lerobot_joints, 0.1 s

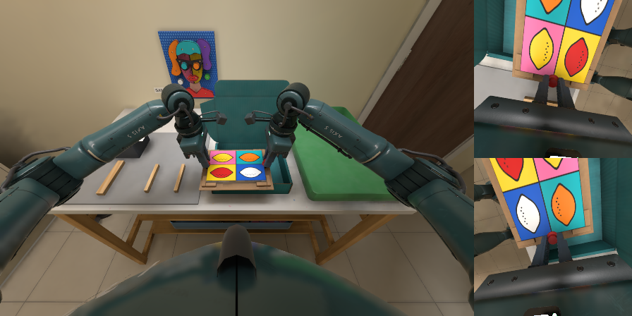R joints 63 28 -58 98 -109 102 -30, 474 -97 114, 2 15 -99, 100 0 2, 17. L joints 64 30 -60 97 -106 99 -31, 474 98 113, 1 -17 -98, -100 1 -1, 17. Torso joints 371. Base. Head 0 46. Camera 111 -1 500, 70 0 -72, 0 -100 0
{"right_j1.pos": 62.7, "right_j2.pos": 28.3, "right_j3.pos": -58.0, "right_j4.pos": 97.5, "right_j5.pos": -109.1, "right_j6.pos": 101.6, "right_j7.pos": -30.4, "right_grip.pos": 15, "left_j1.pos": 63.9, "left_j2.pos": 30.0, "left_j3.pos": -60.0, "left_j4.pos": 97.3, "left_j5.pos": -106.2, "left_j6.pos": 98.9, "left_j7.pos": -31.2, "left_grip.pos": 15, "t1.pos": 371.0, "forward.pos": 0.0, "left.pos": 0.0, "turn_left.pos": 0.0, "pan.pos": -0.1, "tilt.pos": 45.8}

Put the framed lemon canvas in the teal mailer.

{"right_j1.pos": 62.6, "right_j2.pos": 28.5, "right_j3.pos": -57.9, "right_j4.pos": 97.5, "right_j5.pos": -109.1, "right_j6.pos": 101.3, "right_j7.pos": -30.7, "right_grip.pos": 0, "left_j1.pos": 63.9, "left_j2.pos": 29.8, "left_j3.pos": -60.0, "left_j4.pos": 97.1, "left_j5.pos": -106.1, "left_j6.pos": 98.8, "left_j7.pos": -31.2, "left_grip.pos": 0, "t1.pos": 371.0, "forward.pos": -0.1, "left.pos": -3.6, "turn_left.pos": 0.0, "pan.pos": -0.1, "tilt.pos": 45.7}
